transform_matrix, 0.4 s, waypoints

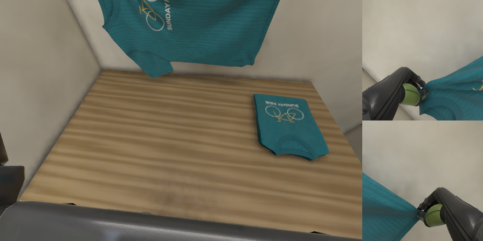R 749 -250 542, 57 0 -82, 82 7 57, 0, tips 15 39 124, 22 52 126, 2 48 124, -12 47 122, -28 49 110. L 754 354 538, 55 1 -83, -83 1 -55, 0, tips 19 -43 123, 22 -58 127, 1 -51 125, -13 -47 121, -28 -49 109. Base. Head 6 54. Camera 98 8 627, 58 6 -82, 10 -100 0
right matrix: -0.058 0.822 0.567 0.749 0.997 0.074 -0.004 -0.250 -0.046 0.565 -0.824 0.542; gripper: 0.000; thumb: 0.015 0.039 0.124; index: 0.022 0.052 0.126; middle: 0.002 0.048 0.124; ring: -0.012 0.047 0.122; little: -0.028 0.049 0.110
left matrix: 0.001 -0.833 0.554 0.754 -1.000 0.008 0.014 0.354 -0.016 -0.554 -0.832 0.538; gripper: 0.000; thumb: 0.019 -0.043 0.123; index: 0.022 -0.058 0.127; middle: 0.001 -0.051 0.125; ring: -0.013 -0.047 0.121; little: -0.028 -0.049 0.109
base: 0.000 0.000 0.000
head: 0.098 0.950

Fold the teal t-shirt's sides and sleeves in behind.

right matrix: -0.050 0.815 0.577 0.752 0.998 0.063 -0.002 -0.253 -0.038 0.576 -0.817 0.524; thumb: 0.022 0.081 0.099; index: 0.018 0.025 0.112; middle: 0.005 0.038 0.118
left matrix: -0.006 -0.826 0.564 0.756 -1.000 0.011 0.004 0.356 -0.010 -0.564 -0.826 0.520; thumb: 0.021 -0.079 0.100; index: 0.019 -0.027 0.112; middle: 0.005 -0.039 0.118; ring: -0.013 -0.048 0.122; little: -0.028 -0.050 0.109
